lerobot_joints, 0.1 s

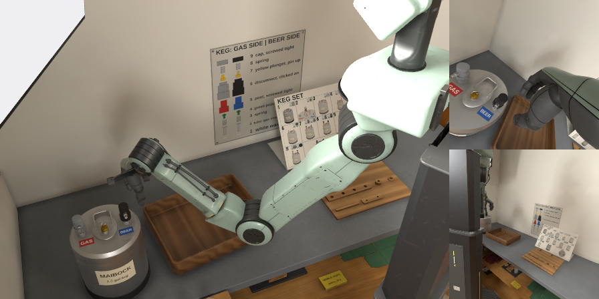R joints -30 29 103 -31 -106 39, 643 224 1112, 1 0 -100, 91 -41 0, 52, tips 19 21 149, 31 92 150, 8 92 150, -13 48 78. Torso joints 759. Base. Camera -234 819 2115, 51 -58 -64, -76 -64 -3
{"j1.pos": -30.1, "j2.pos": 29.4, "j3.pos": 103.1, "j4.pos": -30.6, "j5.pos": -106.1, "j6.pos": 38.9, "grip.pos": 45, "thumb_x.pos": 19.1, "thumb_y.pos": 20.5, "thumb_z.pos": 148.5, "index_x.pos": 31.0, "index_y.pos": 92.0, "index_z.pos": 150.4, "middle_x.pos": 8.4, "middle_y.pos": 92.0, "middle_z.pos": 149.9, "ring_x.pos": -13.4, "ring_y.pos": 48.4, "ring_z.pos": 78.1, "t1.pos": 759.2, "forward.pos": 0.0, "left.pos": 0.0, "turn_left.pos": 0.0}

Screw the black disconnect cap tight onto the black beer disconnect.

{"j1.pos": -28.9, "j2.pos": 28.0, "j3.pos": 106.4, "j4.pos": -30.4, "j5.pos": -107.7, "j6.pos": 36.8, "grip.pos": 52, "thumb_x.pos": 19.6, "thumb_y.pos": 16.1, "thumb_z.pos": 148.0, "index_x.pos": 30.3, "index_y.pos": 95.7, "index_z.pos": 149.8, "middle_x.pos": 7.8, "middle_y.pos": 95.8, "middle_z.pos": 149.4, "ring_x.pos": -13.3, "ring_y.pos": 48.5, "ring_z.pos": 78.3, "t1.pos": 759.2, "forward.pos": 0.1, "left.pos": 0.1, "turn_left.pos": 0.0}
